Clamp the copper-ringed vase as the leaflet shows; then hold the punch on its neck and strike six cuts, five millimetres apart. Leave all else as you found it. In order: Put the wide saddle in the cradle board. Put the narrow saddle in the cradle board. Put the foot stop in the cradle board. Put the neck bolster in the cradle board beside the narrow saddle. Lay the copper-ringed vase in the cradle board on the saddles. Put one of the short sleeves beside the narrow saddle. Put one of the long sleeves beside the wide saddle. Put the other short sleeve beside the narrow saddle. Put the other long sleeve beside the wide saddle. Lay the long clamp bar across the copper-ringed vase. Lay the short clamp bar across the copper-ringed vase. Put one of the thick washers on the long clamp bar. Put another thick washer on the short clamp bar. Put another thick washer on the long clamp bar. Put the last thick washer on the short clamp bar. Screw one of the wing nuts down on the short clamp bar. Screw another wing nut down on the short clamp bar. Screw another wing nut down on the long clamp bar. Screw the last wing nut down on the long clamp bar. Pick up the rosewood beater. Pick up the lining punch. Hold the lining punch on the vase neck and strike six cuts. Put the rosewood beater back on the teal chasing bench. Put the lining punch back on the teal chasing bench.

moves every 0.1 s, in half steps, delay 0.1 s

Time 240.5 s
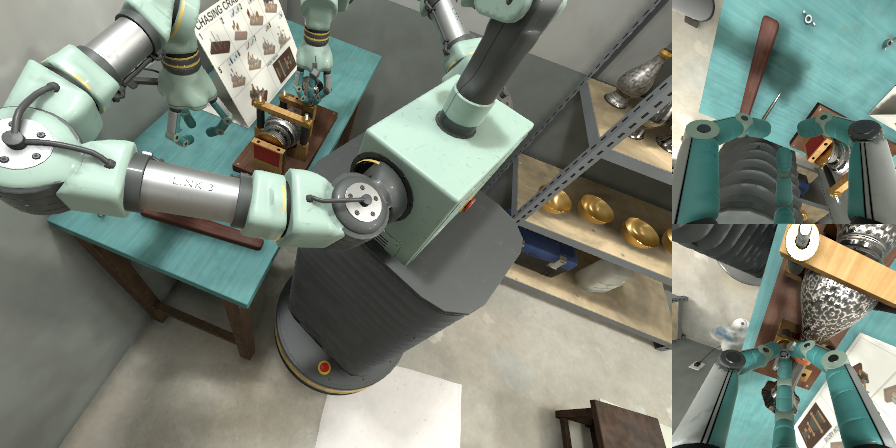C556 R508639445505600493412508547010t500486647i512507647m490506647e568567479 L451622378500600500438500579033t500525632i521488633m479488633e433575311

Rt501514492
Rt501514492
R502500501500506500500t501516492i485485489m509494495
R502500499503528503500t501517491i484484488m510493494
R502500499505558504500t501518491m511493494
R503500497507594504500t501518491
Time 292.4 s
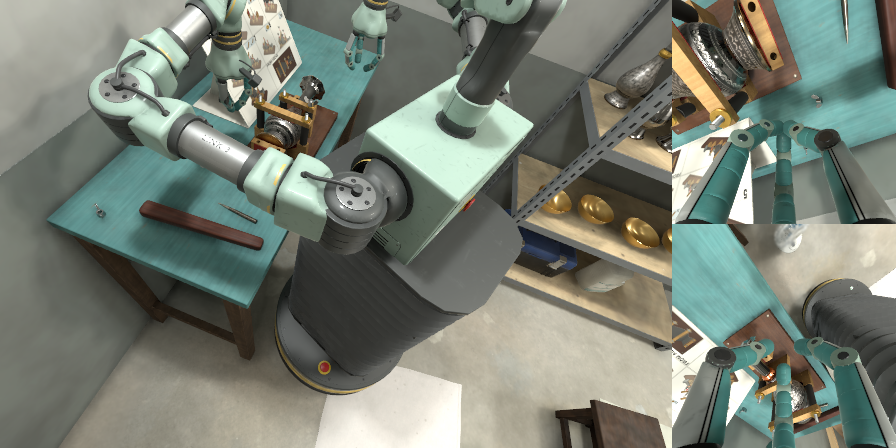C556 R538621467500600500510500400028t500478647i519511647m481511647e603579487 L462633421499600499475498403000t500507648i507496648m492495648e439590358

Lm505503497
L499498496t500494497i493505496m506504497
L497500495
L489512493t500500498i498502497m501501498
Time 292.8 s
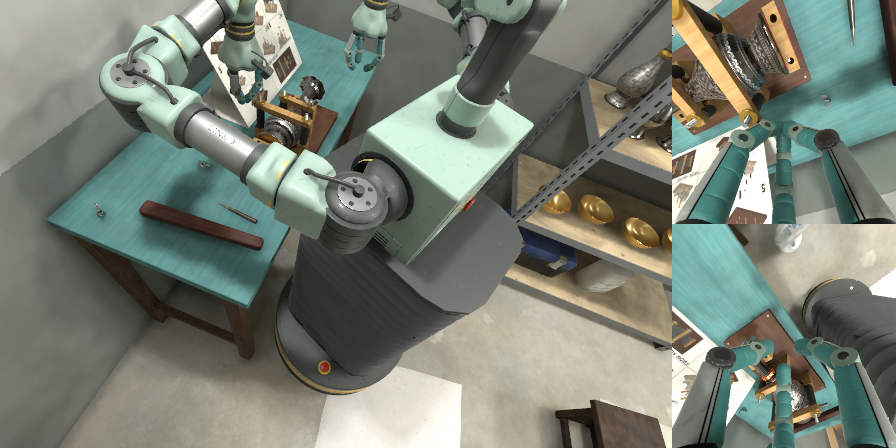C556 R538621467500600500510500400028t500478647i519511647m481511647e603579487 L466630423499600498473498404000t500506647i506496648m493496647e441588361

L477530487t500511499i508496499m492495499
L458556478t500517500i516491499m485491500
L442576470t500518500i516491500m485491500
L431592465
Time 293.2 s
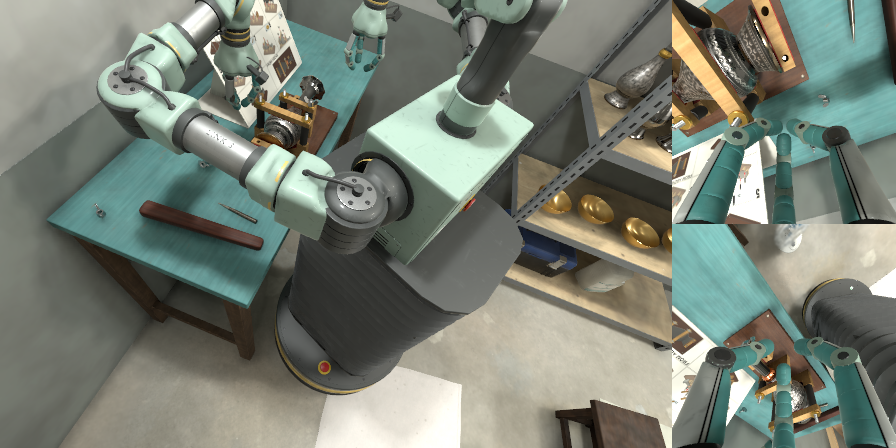C556 R539621467500600500510500400028t500478647i519511647m481511647e604579487 L463634422499600498473498404014t500516647i512493646m487492646e439591359

L425600463502500499500
L427598463
L430594466
L441576472502498501500
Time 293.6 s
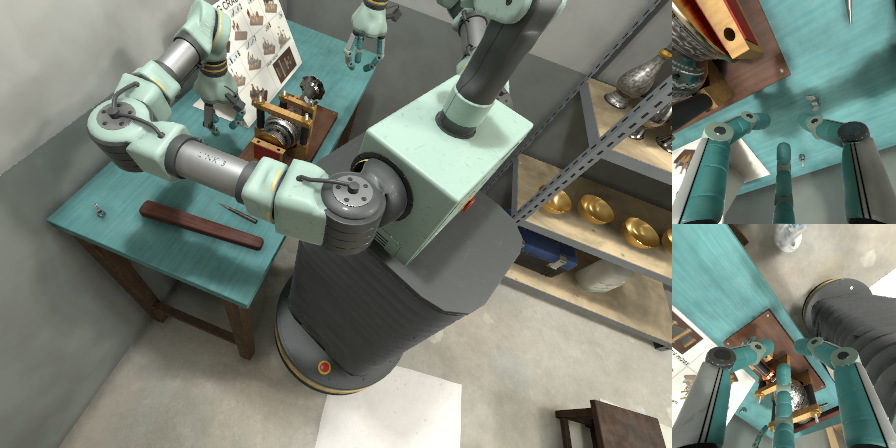C556 R538621467500600500510500400028t500478647i519511647m481511647e604579487 L451651416500600499473499404038t500527647i523487647m477487646e435602349

L454560477
L473534484
L488516492
hold
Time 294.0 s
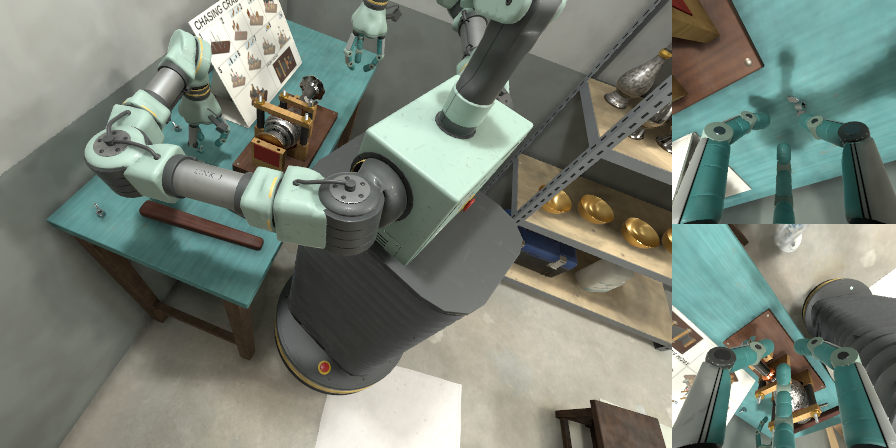C556 R538621467500600500510500400028t500478647i519511647m481511647e604579487 L442662413500600500474500404038t500527647i523487647m477486646e434609343

L501498498
hold
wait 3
L499496496
hold
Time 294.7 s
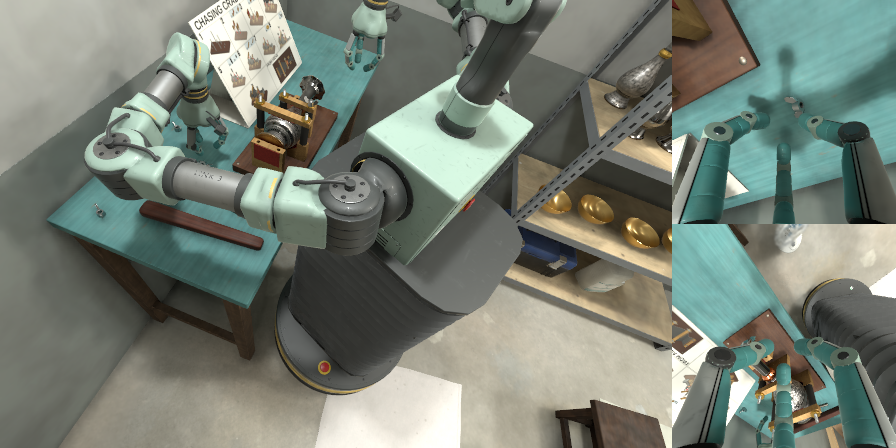C556 R538621467500600500510500400028t500478647i519511647m481511647e604579487 L442663412500600500474500404038t500527647i523487647m477486646e434609342

hold
hold
L502508499502502501500
L504518501
L504526501
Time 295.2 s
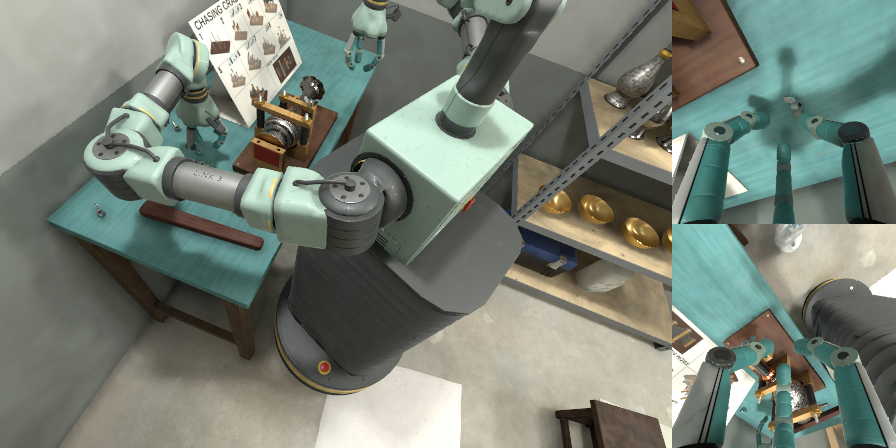C556 R538621467500600500510500400028t500478647i519511647m481511647e604579487 L441663412500600500474500404038t500527647i523487647m477486646e434609342

L504526501
L504524499
L502520499
L501514498
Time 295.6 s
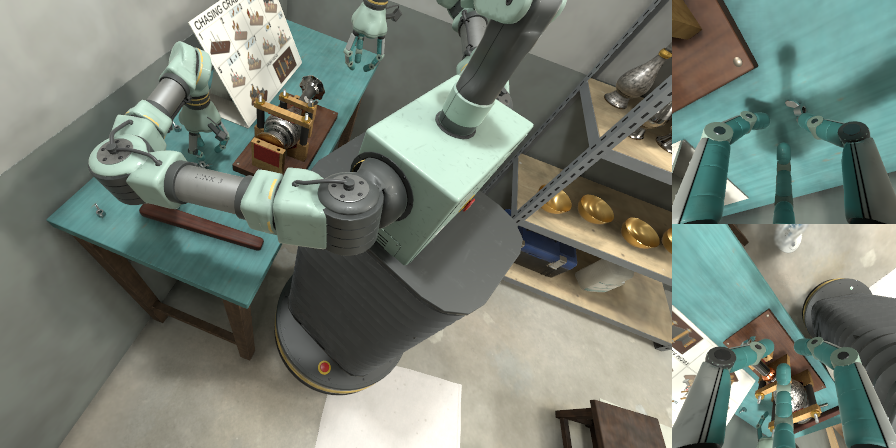C556 R538621467500600500510500400028t500478647i519511647m481511647e603579487 L442668413500600500473500404038t500527647i523487647m477486646e435613342

L501510498
hold
L501502496
L500500494
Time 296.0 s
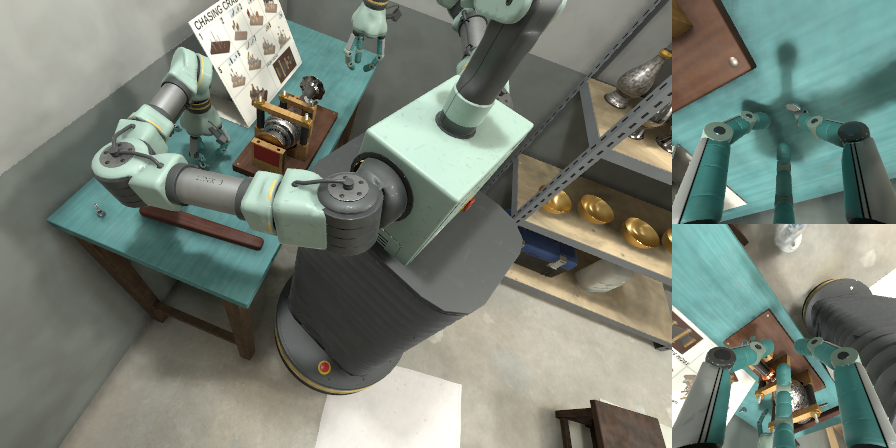C556 R538621467500600500510500400028t500478647i519511647m481511647e603579487 L442670413500600500473500404038t500527646i523487647m477486646e435614342

L499502489
L499502487
L499502487
L499502487
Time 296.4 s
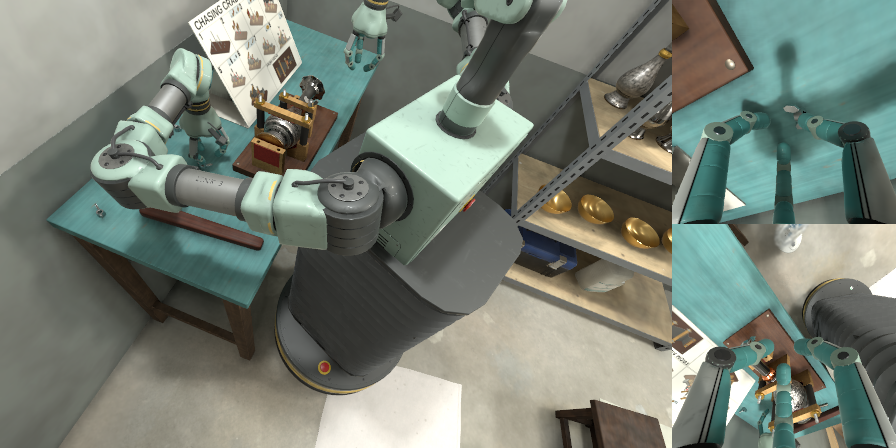C556 R538621467500600500510500400028t500478647i519511647m481511647e603579487 L442671411500600500473500404038t500527646i523487647m477486646e435614341

L497500489
L497500487
L497500487
L497502487
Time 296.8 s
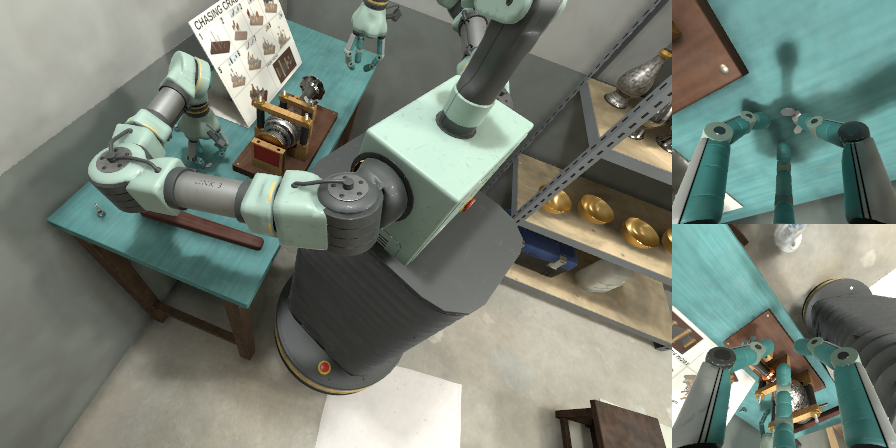C556 R538621467500600500510500400028t500478647i519511647m481511647e603579487 L441671410500600500473500404038t500527646i523487647m477486646e434614339

L497502487t500501501
L497502487
L499502487
L499504487
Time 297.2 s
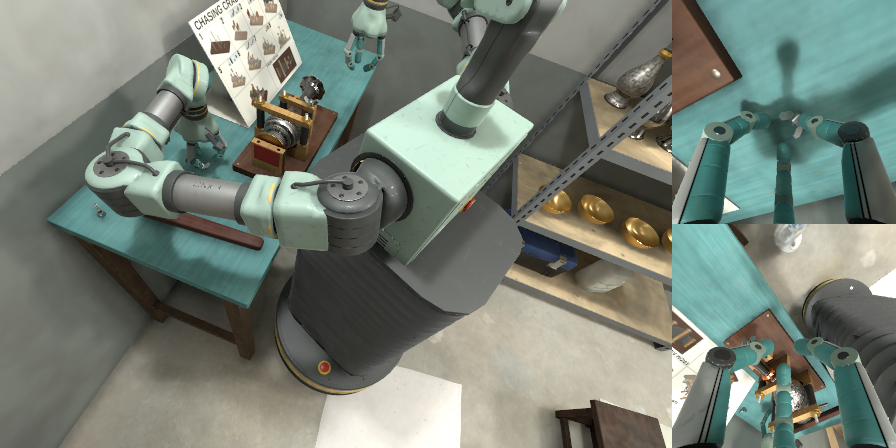C556 R538621467500600500510500400028t500478647i519511647m481511647e603579487 L441671408500600500473500404038t500528647i523487647m477486646e434615337

L499504487
L497502487t500499500
L497500487
L497498487t500499499
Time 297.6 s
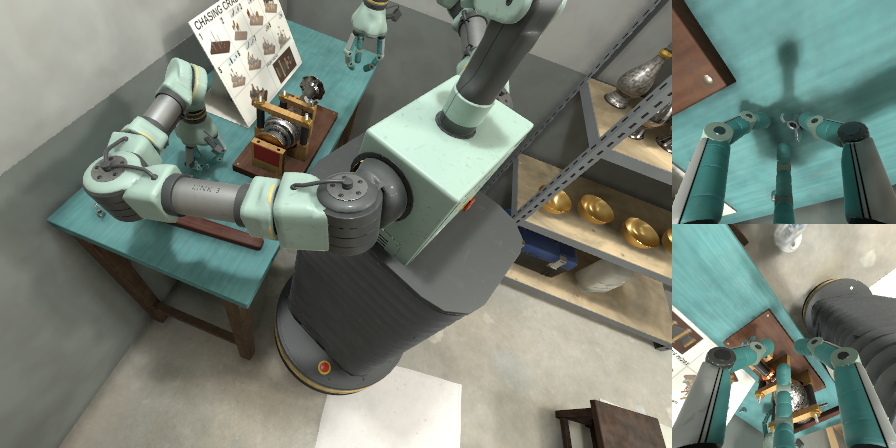C556 R538621467500600500510500400028t500478647i519511647m481511647e603579487 L440673406500600500473500404038t500528647i523487647m477486646e434615335

L499496487
L499488487
L499482487
L499470489
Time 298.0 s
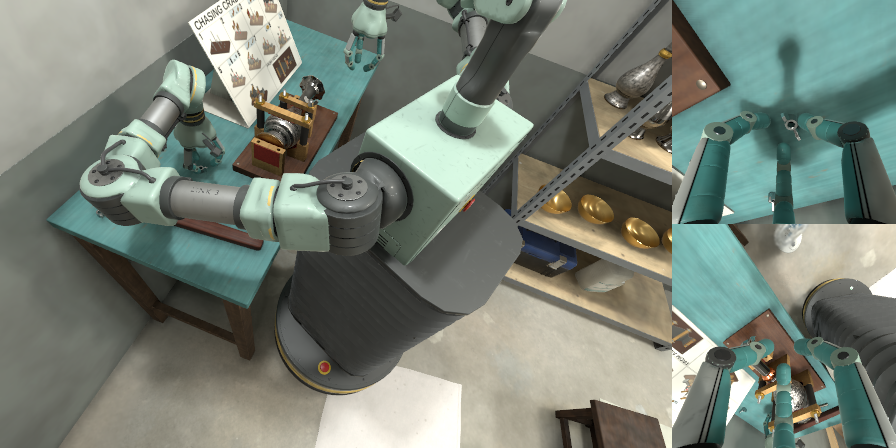C556 R538621467500600500510500400028t500478647i519511647m481511647e603579487 L440672404500600501473500404038t500527646i523487647m477486646e434615334

L500464494
L501460496
L501462498
L501474498
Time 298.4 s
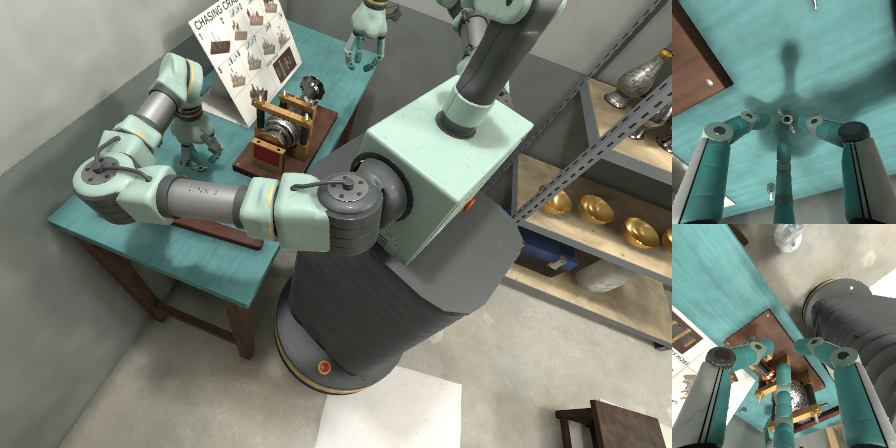C556 R538621467500600500510500400028t500478647i519511647m481511647e603579487 L439667403500600501473501404038t500527646i523487647m477486646e433612333

L501484498
hold
hold
hold
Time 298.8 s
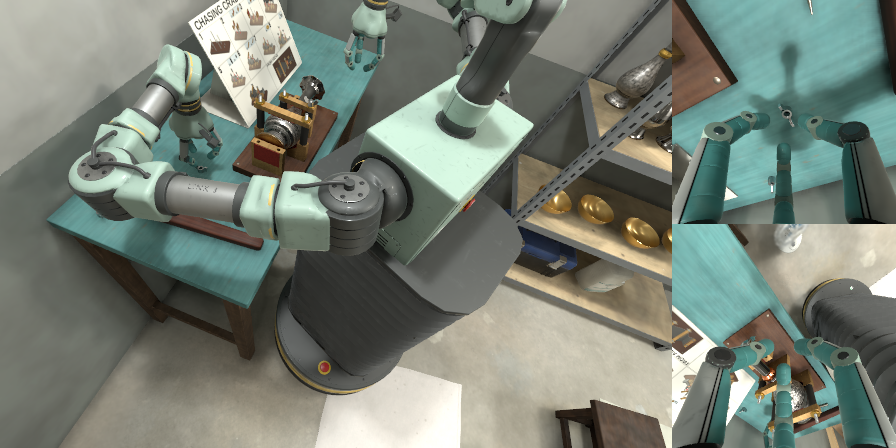C556 R538621467500600500510500400028t500478647i519511647m481511647e603579487 L439664403500600501473500404038t500527646i523487647m477486646e432610333

L498492493500496500500t500499500i498501499m501501500
L495486488500492500500t500496499i494504498m505503498
L495486488500492500500t500499500i499501500m500501500
Lt500496498i494503498m505503498
Lt500500501i501499501m500500501
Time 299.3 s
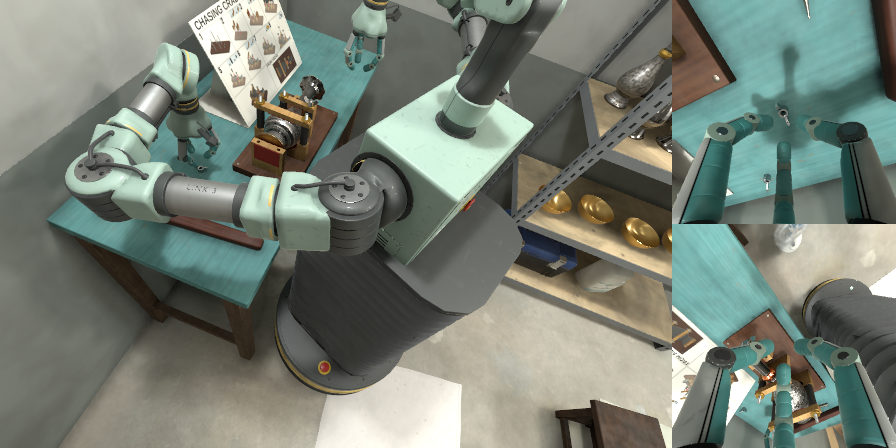C556 R538621467500600500510500400028t500478647i519511647m481511647e603579487 L439663402500600500476500403032t500524646i520489646m479488645e432609331

Lt500498500i497501500m502501500
Lt500495499i493504498m506504498
L501500498t500501501i502499501m499499501
L502516501t500502501
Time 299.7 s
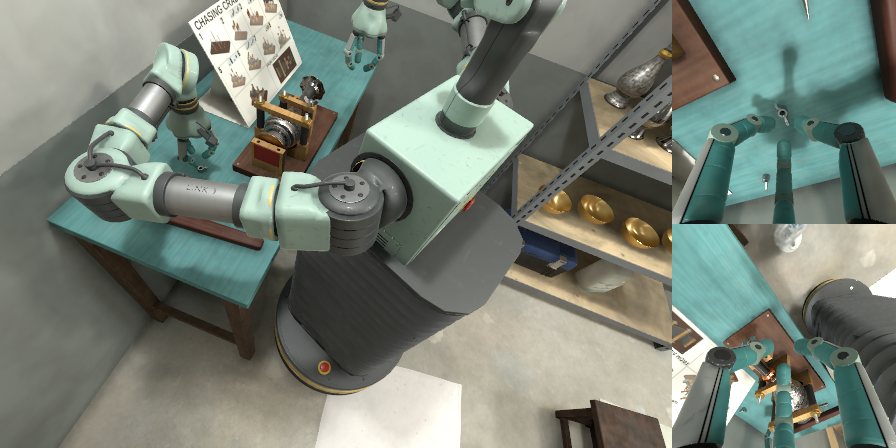C556 R538621467500600500510500400028t500478647i519511647m481511647e603579487 L439663402500600500477500403023t500521645i515491645m483490645e432609331

L504536501
L505552504
L504556501
L502546501
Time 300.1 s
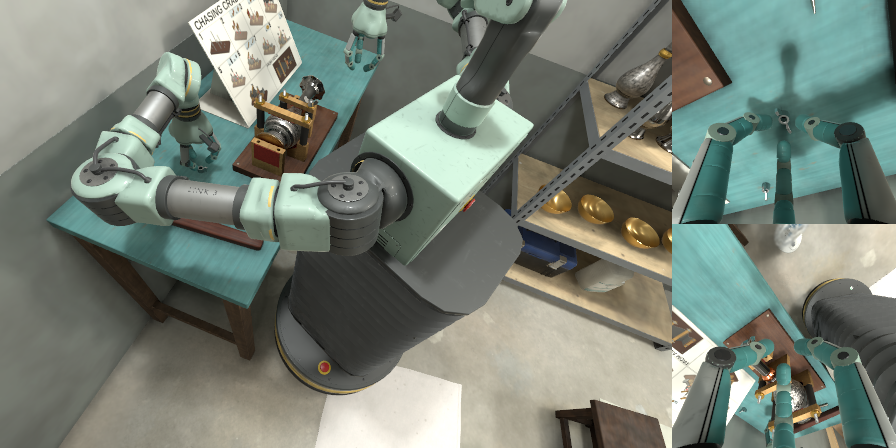C556 R538621467500600500510500400028t500478647i519511647m481511647e603579487 L439669402500600500477500403032t500524647i521488647m479488646e433612332

L501534498
L501520498
hold
hold
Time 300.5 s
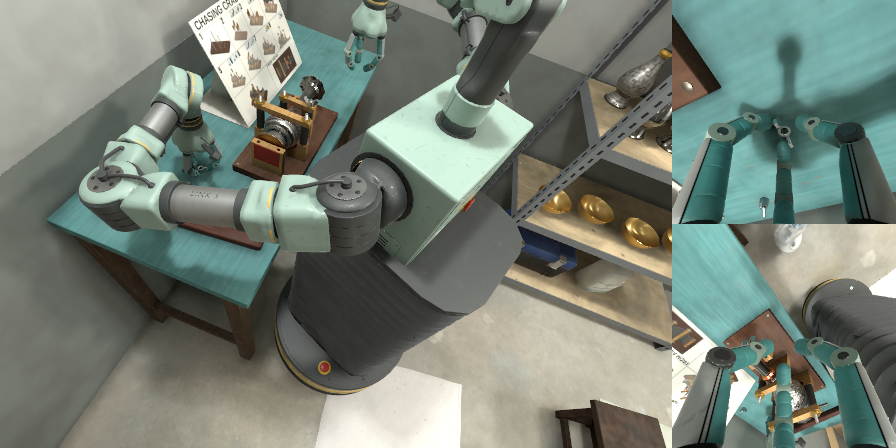C556 R538621467500600500510500400028t500478647i519511647m481511647e603579487 L439675402500600500477500403032t500524647i521488647m479488646e434617332

hold
Lt500495500i496502500m504502500
hold
Lt500495500i496502500m504503500
Lt500495500i495503500m504503500
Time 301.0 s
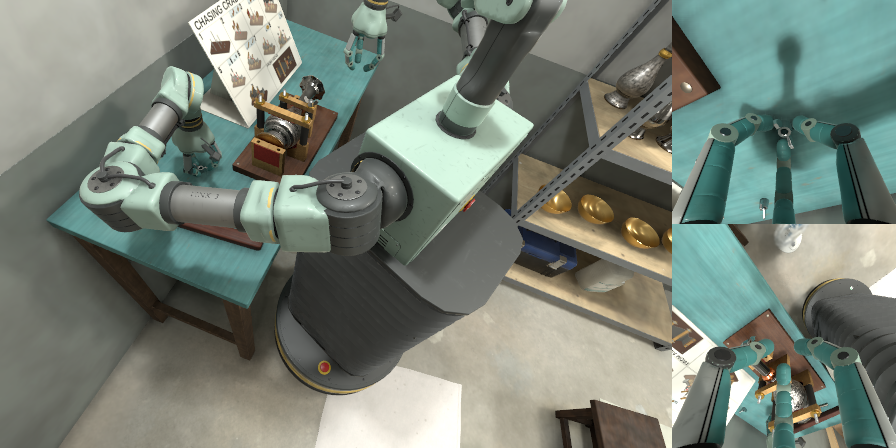C556 R538621467500600500510500400028t500478647i519511647m481511647e603579487 L439675402500600500477500403025t500519647i518490647m482489647e434617332

Lt500495500m504503500
Lt500495500i496503500m504502500
Lt500499500i495503500m505503500
Li495503500m500500499
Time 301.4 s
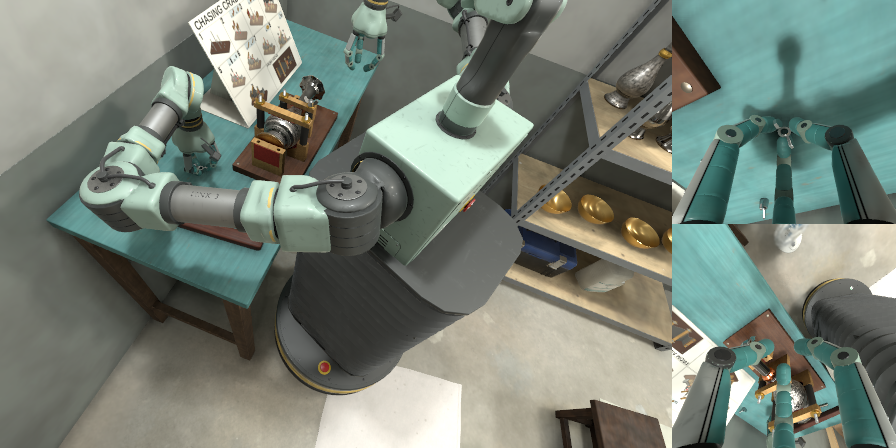C556 R538621467500600500510500400028t500478647i519511647m481511647e603579487 L439675402500600500477500403017t500515647i514492647m486492647e434617332

Lt500501499i494503499m499500499
Lt500496498i497502498m504502498
Lt500491496i493505495m509506496
Lt500487495i490507493m514509493
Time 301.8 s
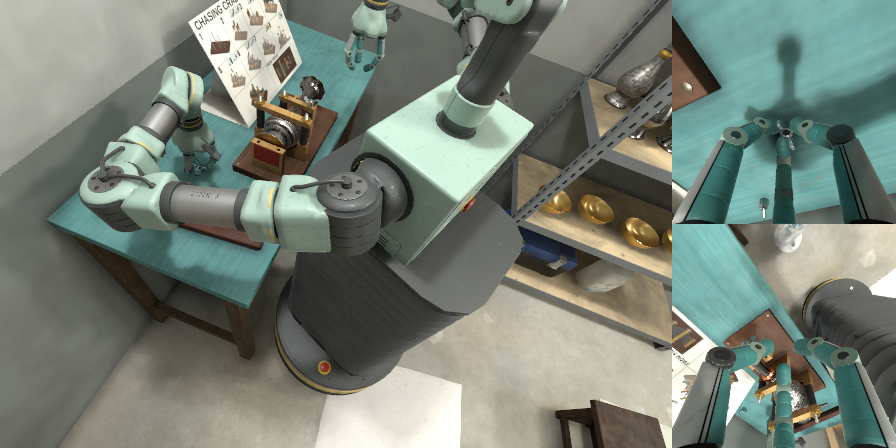C556 R538621467500600500510500400028t500478647i519511647m481511647e603579487 L439675402500600500477500403013t500516647i511493647m487492646e434617332

Lt500489495m512508494
Li491506495
Lm510509494
hold
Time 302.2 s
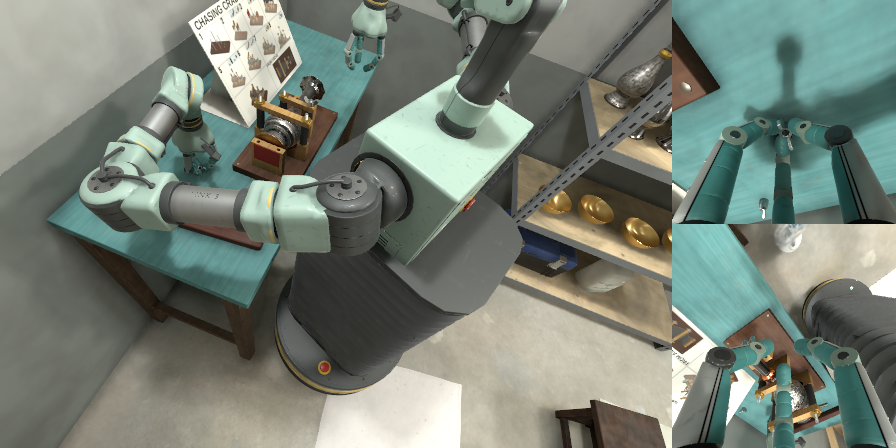C556 R538621467500600500510500400028t500478647i519511647m481511647e603579487 L439675402500600500477500403011t500514646i510494646m489492646e434617332

hold
R514498508 L502494499
R530498519 L502488499m510510494
R551496533 L502484499
R564496540 L502478499
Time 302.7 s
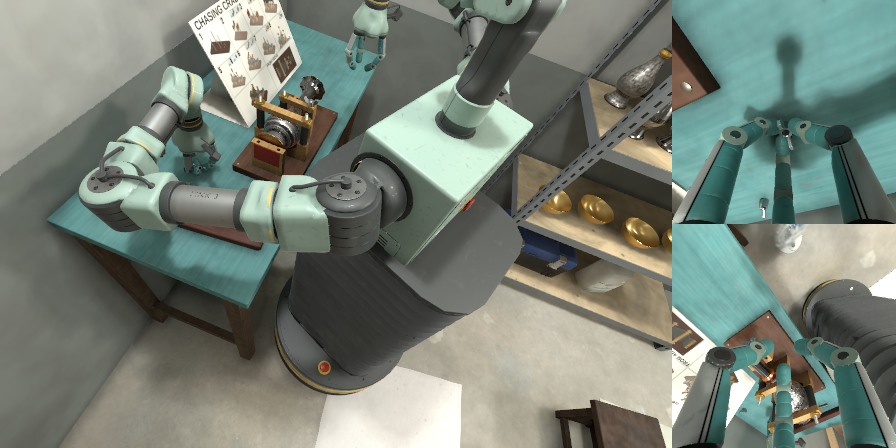C556 R540621468500600500510500400028t500478647i519511647m481511647e606579487 L439675402500600500477500403011t500514646i510494646m489492646e434617332

R571496544 L501466498i492505495m510511493
R571496544 L498450501498500499500
R560496537 L486428515498498501500
R548498530 L475416532496498501500i492506495m511511492
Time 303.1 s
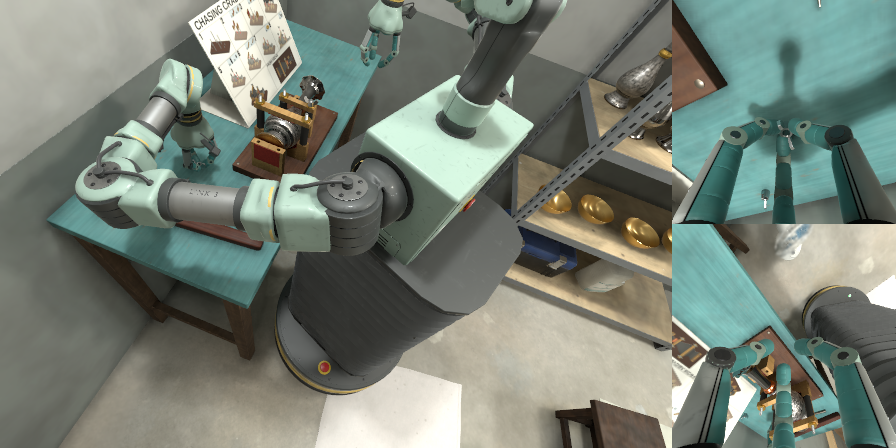C556 R551621475500600500510500400028t500478647i519511647m481511647e618580485 L439670402500600500477500403011t500514646i510494646m488493646e433614332

R528498518 L484414560495496503500
L505422582493496502500
L536434597493496502500m511512492
L557444601493496502500t500489495i491506495m512512492
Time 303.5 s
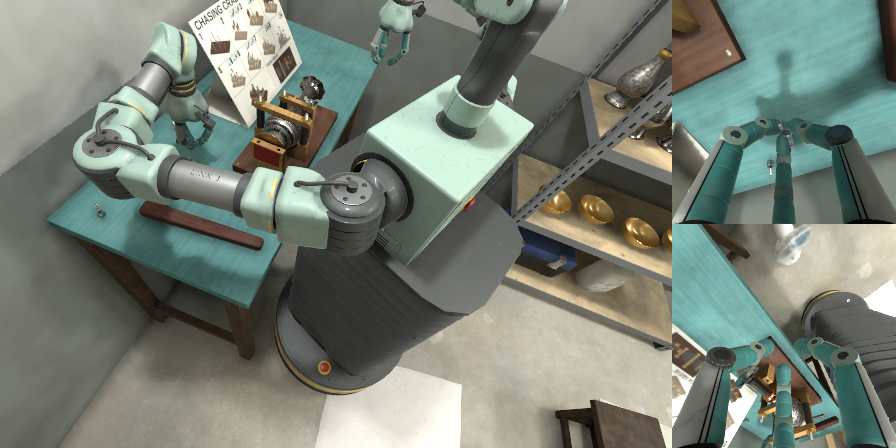C556 R557621480500600500510500400028t500478647i519511647m481511647e625581483 L436656411499600497479497402011t500515646i510495646m489493646e434604342

L575450597493494504500
L582452593493494504500
L588452586495494505500
L594452582495496503500
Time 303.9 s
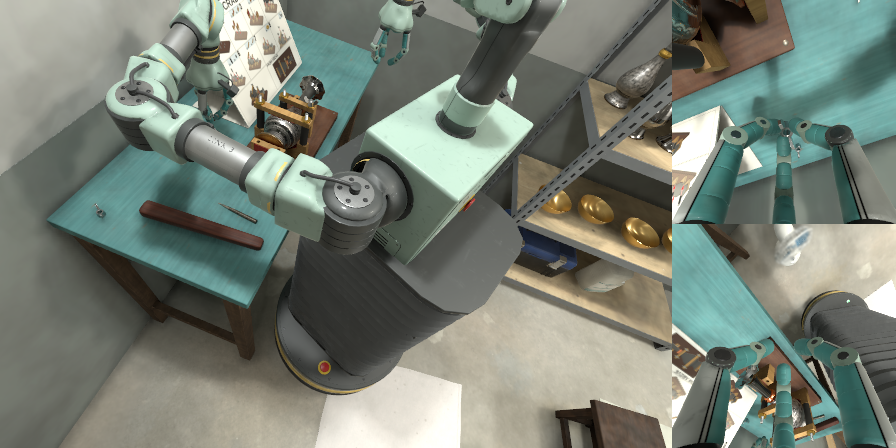C556 R557621480500600500510500400028t500478647i519511647m481511647e625581483 L447648428498600492482492402010t500515647i510495646m489493646e441596362

L601452571495496503500
L607454563493496502500t500488494i492506495m512513491
L614454554493496502500
L616456546494496500500
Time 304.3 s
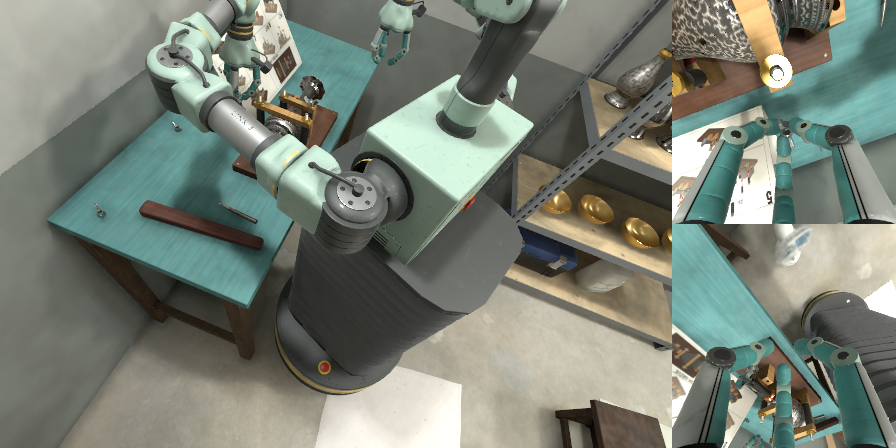C556 R557621480500600500510500400028t500478647i519511647m481511647e625580483 L464640441496599489484488402010t500515647i510495646m489494646e452590378

L613458541494496500500
L604462537496496501500
L581482528496496501500
L553500517i493505496
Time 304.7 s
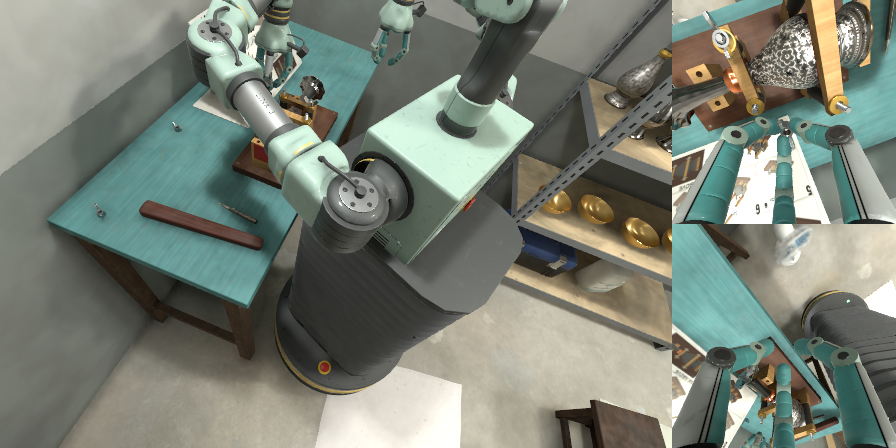C556 R557621480500600500510500400028t500478647i519511647m481511647e625580484 L483633449496599484487484402010t500515647i510495646m488494646e465584391

L528510505
hold
hold
hold
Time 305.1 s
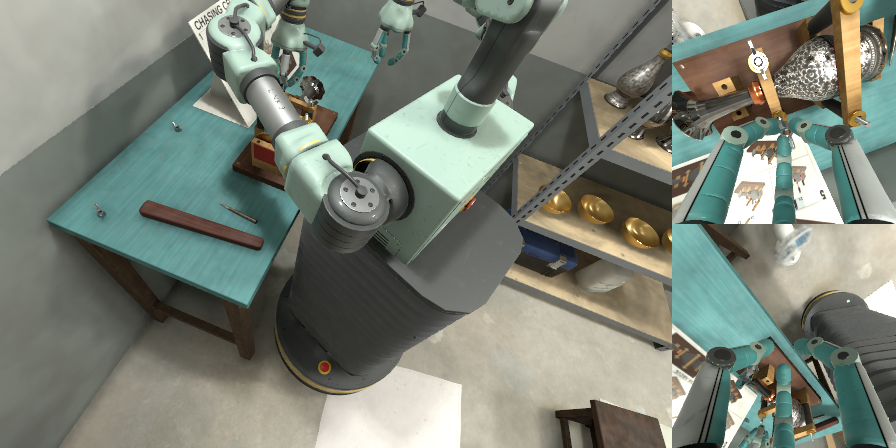C556 R557621480500600500510500400028t500478647i519511647m481511647e625580484 L490634451496598483488483402011t500515647i510495646m488494646e470584394

hold
hold
hold
R497496495
L499498496
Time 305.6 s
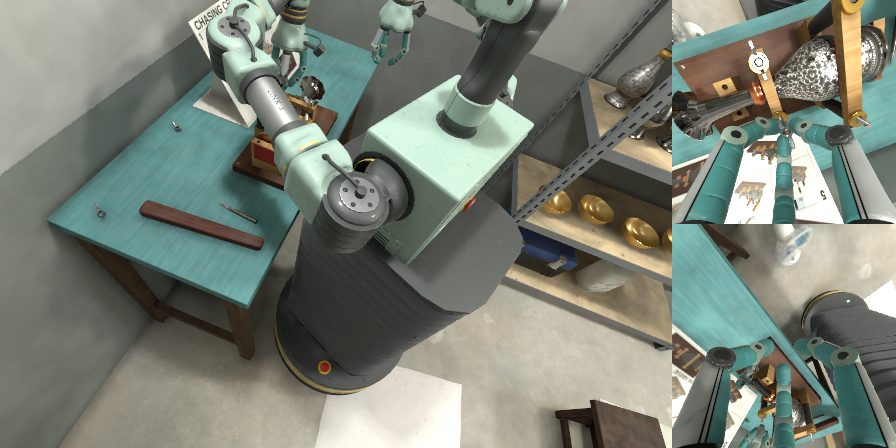C556 R557621480500600500510500400028t500478647i519511647m481511647e625580484 L490634451496598483488483402011t500515647i510495646m488494646e470584394

hold
L499498496i494505497
hold
hold
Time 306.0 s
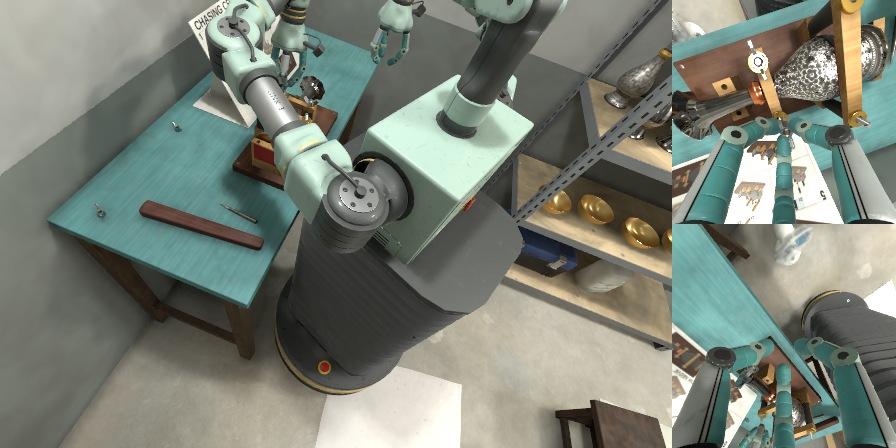C556 R557621479500600500510500400028t500478647i519511647m481511647e624580484 L490634451496598483488483402011t500515647i510495646m489494646e470585394

L502504499499500504500
L503512503496500507500
L503516503495500509500
L502518501
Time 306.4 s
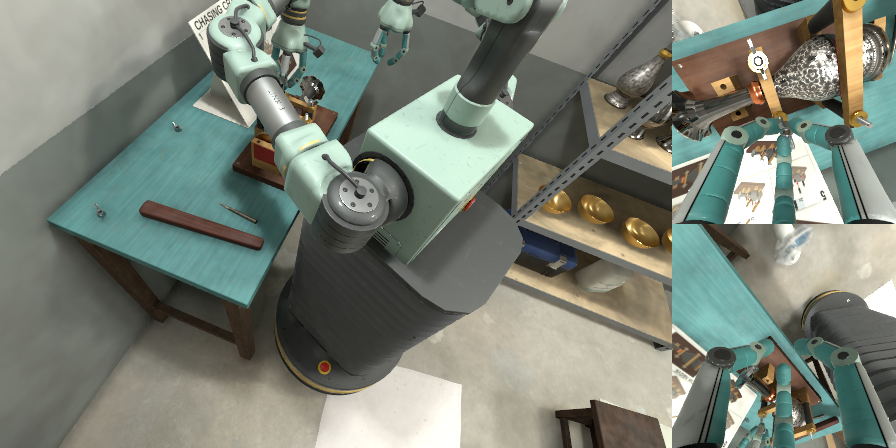C556 R557621479500600500510500400028t500478647i519511647m481511647e624580484 L490635451494598482488482402011t500515647i510495646m489494646e471585395

L501518498
L501520496
L499514496
hold
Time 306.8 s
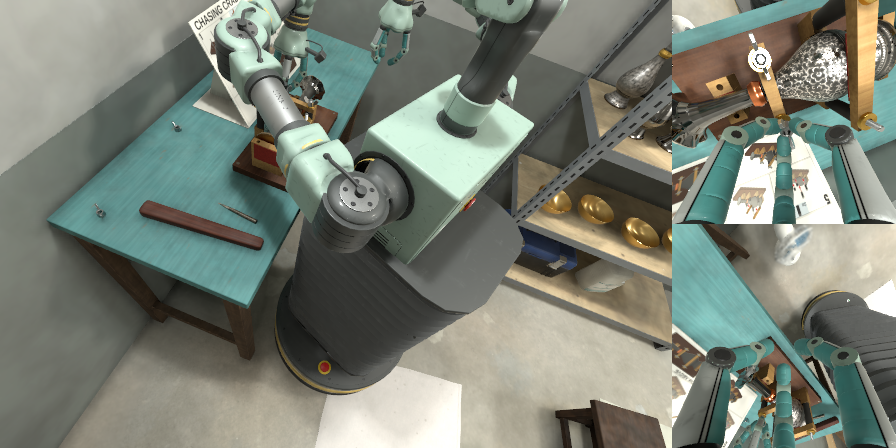C556 R557621480500600500510500400028t500478647i519511647m481511647e624580484 L490638452492598481489480403011t500515647i510495646m489494646e472586396

hold
hold
L500500494505528497500t500483491i491507494m514515489
L500500492510560492500i490508494e475510485
